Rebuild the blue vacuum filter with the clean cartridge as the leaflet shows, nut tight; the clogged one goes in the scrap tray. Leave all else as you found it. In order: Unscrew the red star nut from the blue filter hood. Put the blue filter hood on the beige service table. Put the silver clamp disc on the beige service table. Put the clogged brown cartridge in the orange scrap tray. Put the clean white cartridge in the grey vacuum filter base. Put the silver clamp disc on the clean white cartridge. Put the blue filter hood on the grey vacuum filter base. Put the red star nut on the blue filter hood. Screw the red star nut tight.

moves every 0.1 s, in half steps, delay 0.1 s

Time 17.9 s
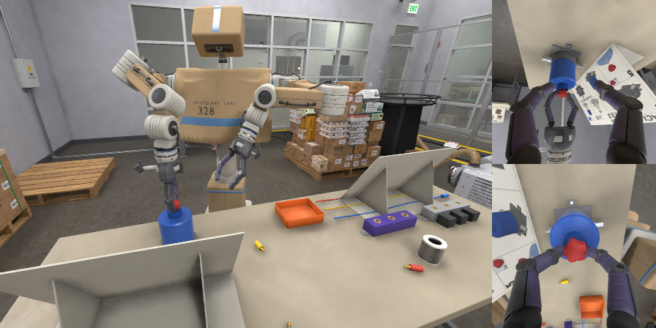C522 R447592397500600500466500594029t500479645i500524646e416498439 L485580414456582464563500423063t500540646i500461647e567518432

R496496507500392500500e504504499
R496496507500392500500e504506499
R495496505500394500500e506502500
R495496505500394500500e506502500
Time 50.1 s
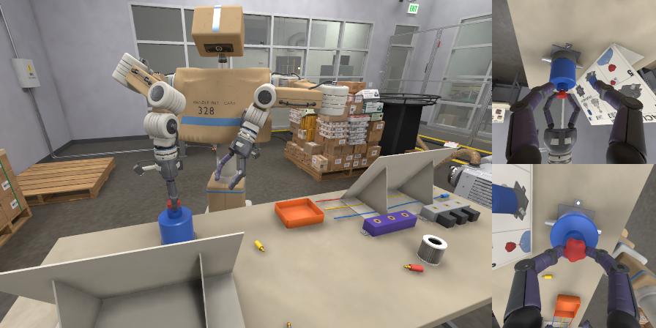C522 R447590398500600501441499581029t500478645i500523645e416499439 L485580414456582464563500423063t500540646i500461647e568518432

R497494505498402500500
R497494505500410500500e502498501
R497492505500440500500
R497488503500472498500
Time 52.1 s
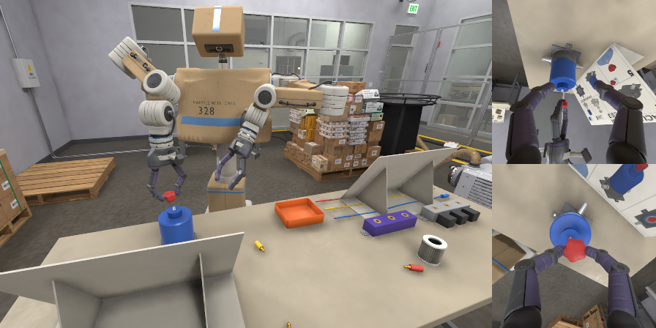C522 R444582395503600495431499428029t500478645i500524645e411488442 L484580413456582464563500423063t500540646i500461647e566518432

R460494473484528485500 L441504480
R460494471482528484500 L426506475499504502500
R460494471482528484500 L415510472497504503500
R460494471482530486500 L412510468497504503500
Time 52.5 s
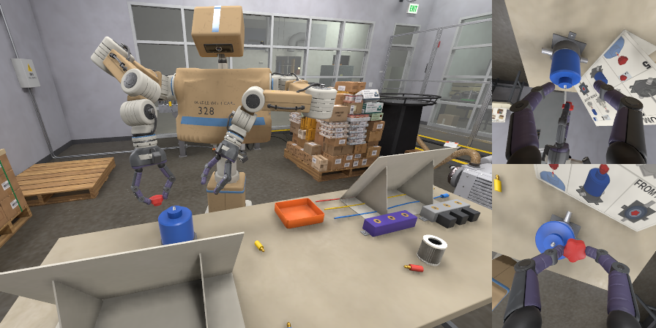C522 R436581388512598482418499443029t500478645i500524645e397489442 L469582408454582465561500421063t500540646i500461647e554521430

R460494471482530486500 L414510468499504502500e425502498
R462494470482528486500 L425506473499504502500e433500502
R464494470482528484500 L441504480
R466492471482528484500 L462502489497502503500
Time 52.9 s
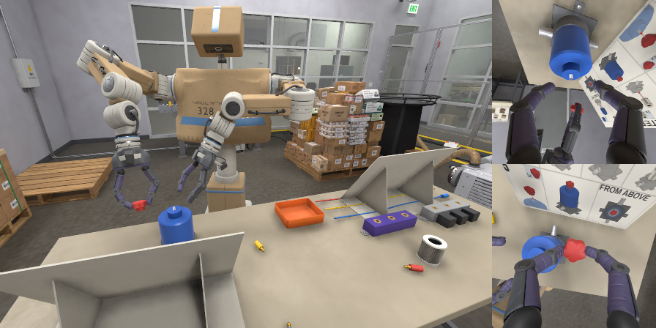C522 R428581381517593466407503462029t500478645i500524645e385491444 L453585401453581466559500419063t500540646i500461647e540521430

R466494471482528486500 L483500496
R469494475485524487500 L496496501
R477496481487520491500
R485496487490514494500
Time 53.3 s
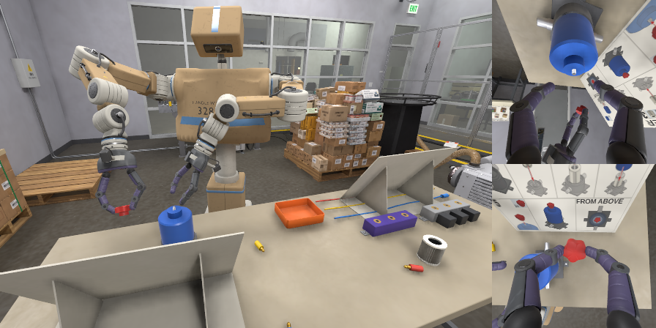C522 R421580374518587453403509479029t500478645i500524645e377494446 L450585400452580465559500419063t500540646i500461647e538522430

R495496495495506497500e490516500
hold
hold
hold
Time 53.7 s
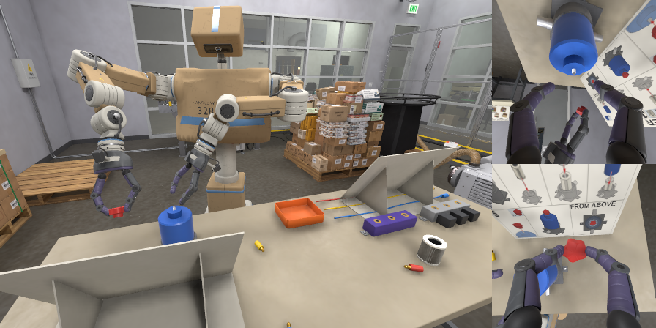C522 R420580373518585451402510482029t500478645i500524645e376496447 L450585400452580465559500419063t500540646i500461647e538522430

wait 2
L503496503
R507496502 L505494505
hold
L503496503
hold
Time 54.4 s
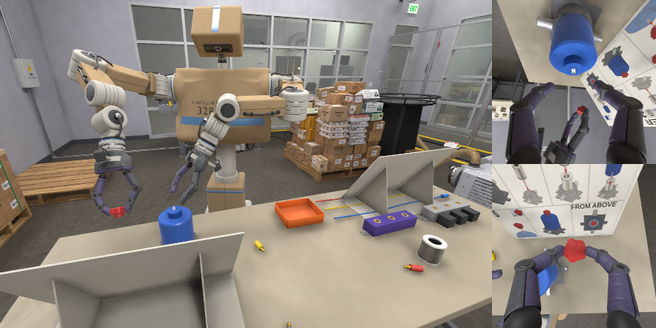C522 R421580373518585451402510482029t500478645i500524645e376496447 L451585401452580465559500419063t500540646i500461647e538522430

hold
L498514499
L493532496
L490544494
L490544494
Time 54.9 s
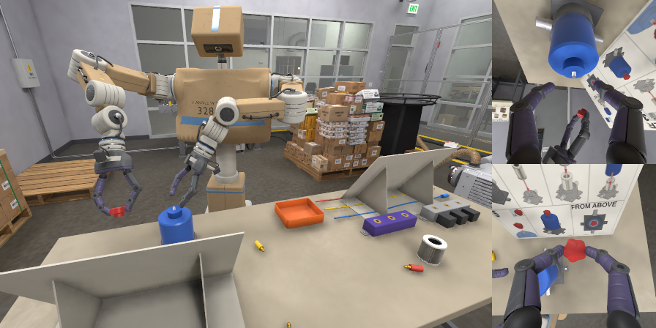C522 R421580373518585451402510482029t500478645i500524645e376496447 L449589400452580465559500419063t500540646i500461647e536525431

L493538496
L497526497
L498512500
hold
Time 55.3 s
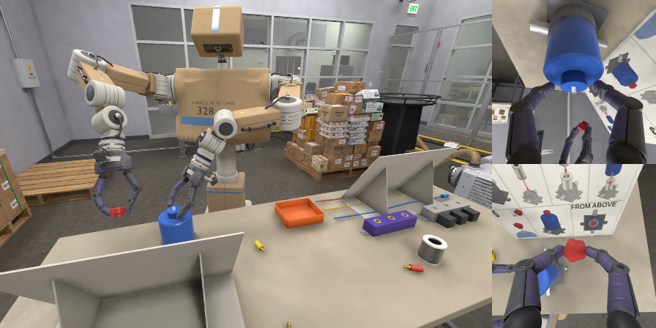C522 R421580373518585451402510482029t500478645i500524645e376496447 L447597398452580465559500419063t500540646i500461647e534529432

hold
hold
Lt500495500i500505500
hold
Lt500495500i500505500
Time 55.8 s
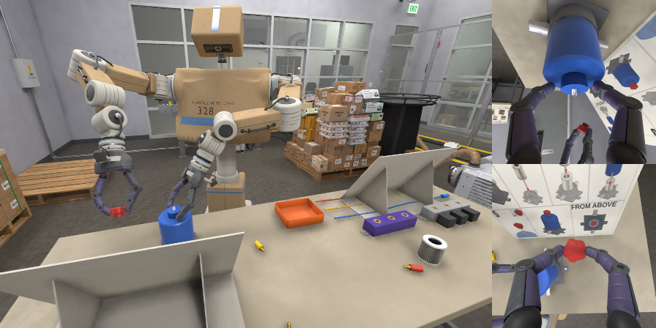C522 R421580373518585451402510482029t500478645i500524645e376496447 L447597398452580465559500419057t500537646i500464647e534529432

Lt500495500i500505500
Lt500495500i500505500
Lt500494500i500505500
Lt500494500i500506500
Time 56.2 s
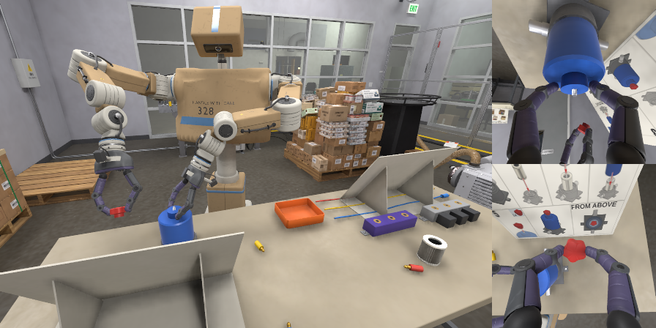C522 R421580373518585451402510482029t500478645i500524645e376496447 L447597398452580465559500419046t500531646i500469647e534529432

Lt500494500i500506500
Lt500499500i500506500
Lt500498499i500502499
Lt500487496i500517495
Lt500476491i500531487
Lt500470487i500541480
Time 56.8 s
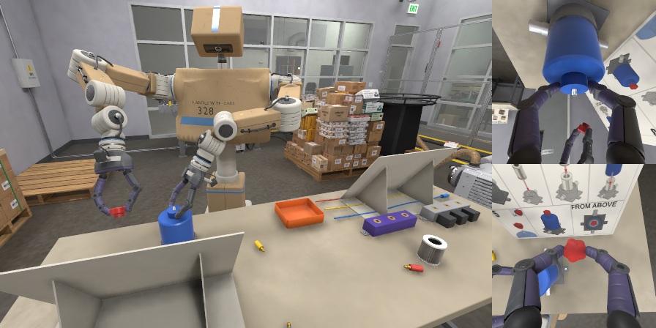C522 R421580373518585451402510482029t500478645i500524645e376496447 L447597398452580465559500419038t500527646i500473647e534529432

Lt500471488
L503486503
L503466503
L503440503
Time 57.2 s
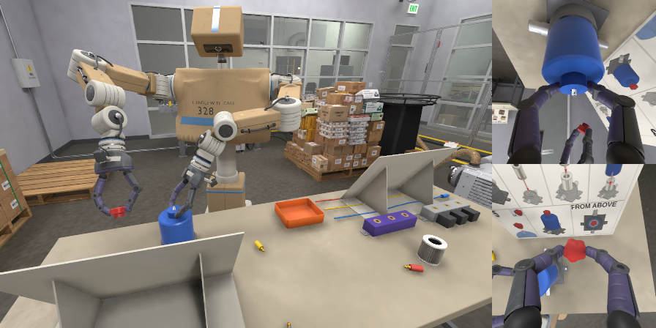C522 R421580373518585451402510482029t500478645i500524645e376496447 L447596398452580465559500419036t500526645i500473646e535528431

L503414503
L502398501
L502390501
L505400503
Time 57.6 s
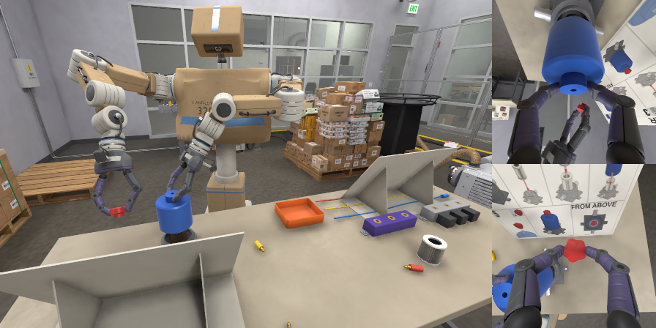C522 R421580373518585451402510482029t500478645i500524645e376496447 L447578398452580465559500419036t500526645i500473646e535517430

L509416502e498440500
L524438496500496500500e506456499
L544456493500492500500
L562482491500488500500
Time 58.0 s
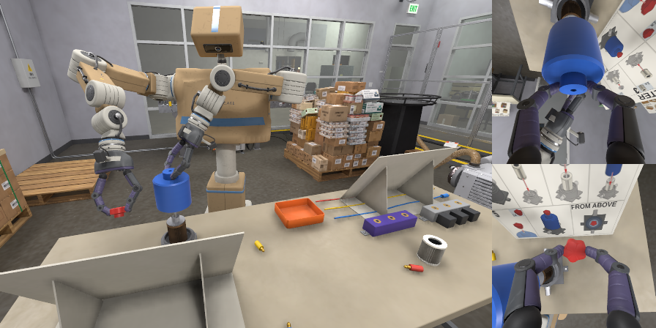C522 R420580373518585451402510482029t500478645i500524645e376496447 L450563397452580464560500420036t500526645i500473646e538508430

L573508486500486500500
L579534485502484500500
L579554487502484500500
L579568487500484500500
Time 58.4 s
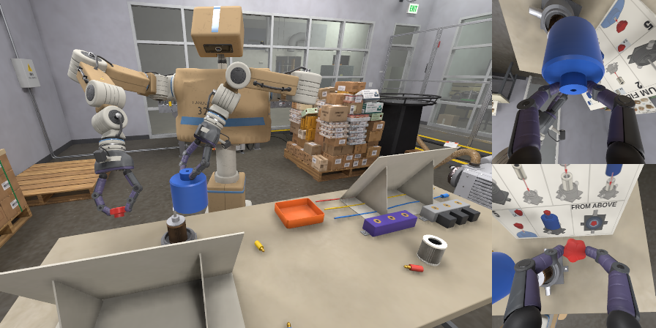C522 R421580373518585451402510482029t500478645i500524645e376496447 L465567394456580460568500427036t500526645i500473646e550513429

L573574488500486500500
L567580489500488500500
L560584491500488498500
R500496502 L552588493500490498500e541556517
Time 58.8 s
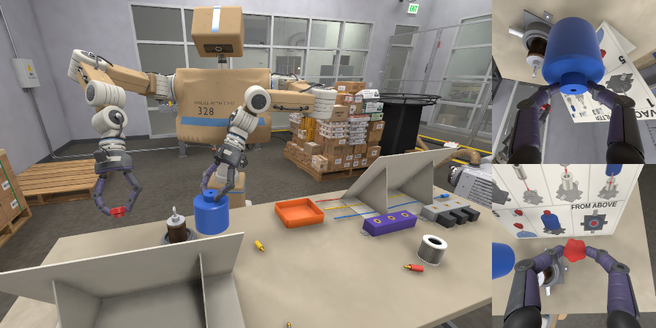C522 R421580373518585451402510482029t500478645i500524645e376496447 L480584391461581455575500434036t500526645i500473646e562525431

L542588496500492500500e533552518
L532580496498494500500e523546517
L520566499498496500500e512538514
L507544502
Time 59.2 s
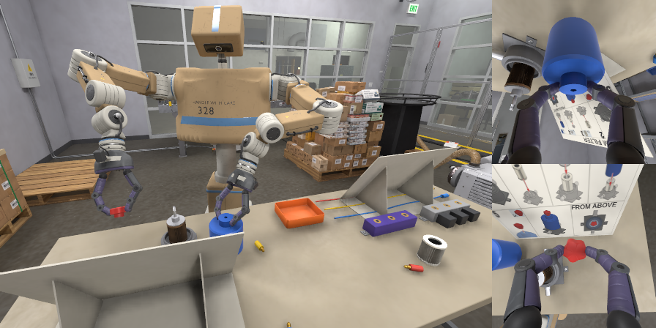C522 R421580373518585451402510482029t500478645i500524645e376496447 L489603389464581453579500438036t500526645i500473646e567535435

L500526502
L500514502
hold
L501496504
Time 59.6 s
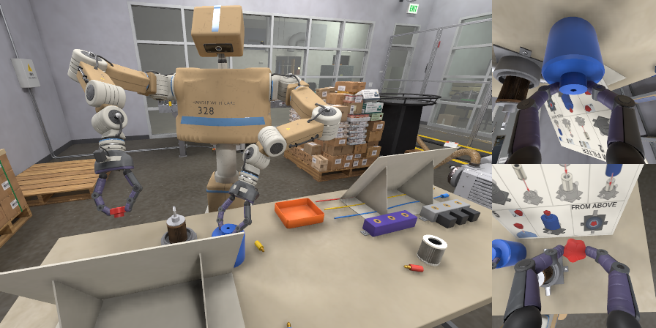C522 R421580373518585451402510482029t500478645i500524645e376496447 L489609389464581453579500439036t500526645i500473646e567537436

hold
hold
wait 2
L499496502
hold
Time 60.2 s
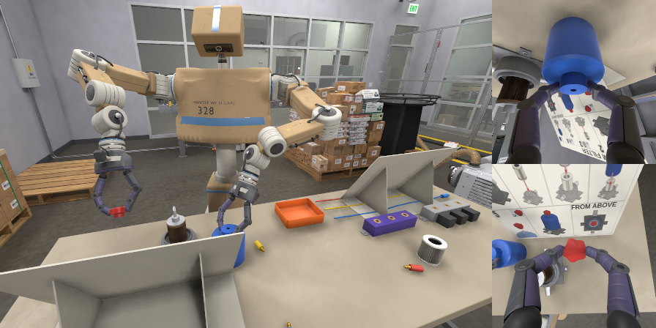C522 R421580373518585451402510482029t500478645i500524645e376496447 L489609389464580453579500439036t500526645i500473646e567537436

hold
L500496502
hold
Lt500479493i500532487
Lt500493498i500512497
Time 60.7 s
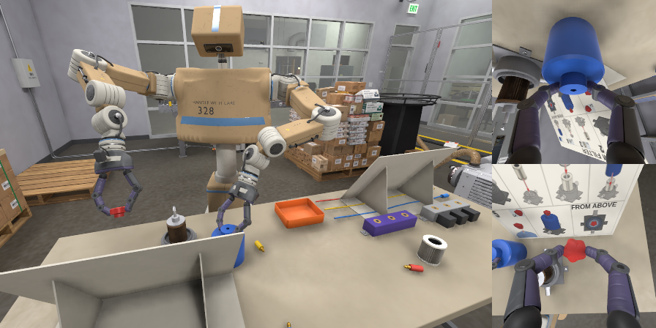C522 R421580373518585451402510482029t500478645i500524645e376496447 L489609389464580453579500439036t500526646i500473646e567537436

Lt500501500i500499500
Lt500503500i500497500
Lt500504500i500495500
Lt500513500i500488500
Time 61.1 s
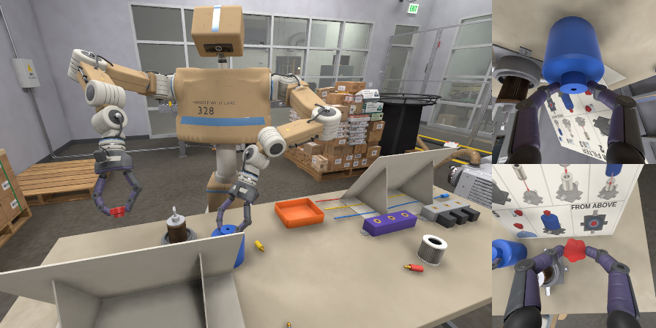C522 R421580373518585451402510482029t500478645i500524645e376496447 L489608389464580453579500439043t500529646i500470647e567537436

hold
Lt500508500i500492500
L500498502i500497500
hold
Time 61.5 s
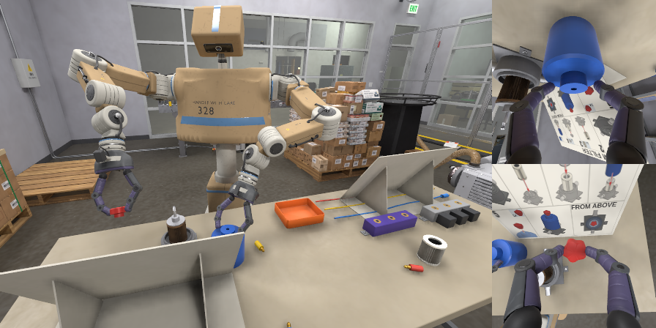C522 R421580373518585451402510482029t500478645i500524645e376496447 L489608389464580453579500439063t500540646i500460647e567537436

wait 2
L504478509t500490500i500511500
L507458513t500493500i500511499
L500446516500502500500t500496500i500504500
L484446520500506500500t500498500i500502500
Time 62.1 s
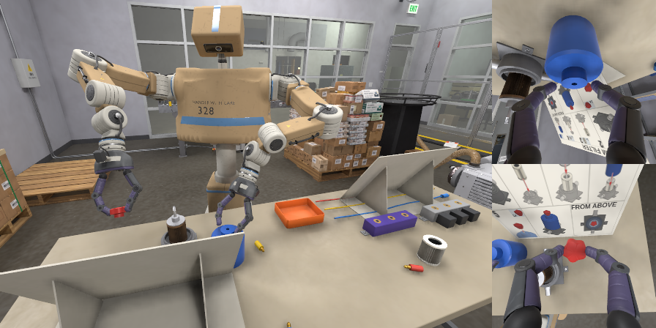C522 R421580373518585451402510482029t500478645i500524645e376496447 L489603390464580453579500439048t500533646i500468646e568534435

L454452524500512500500t500487497i500517496
L428464524502516500500t500496500i500503500
L408466527500520500500t500491498i500514497
L401470531500522500500t500504502i500494502
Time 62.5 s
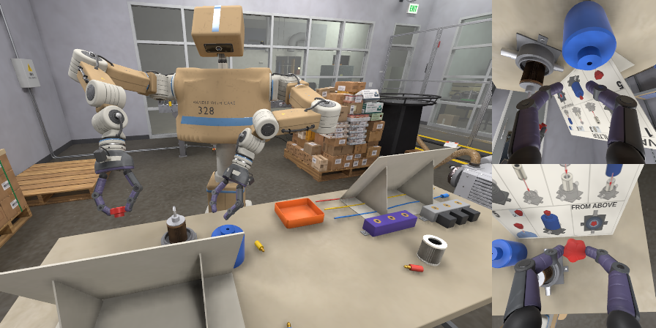C522 R421580373518585451402510482029t500478645i500524645e376496447 L478594395459580457573500432033t500526645i500476645e559530432

Rt500535481i500449465 L400472529500522500500e417480490
L405478526500520500500e420482495
L424498517500516500500t500502500e436498501
L440520507500512500500e442510506
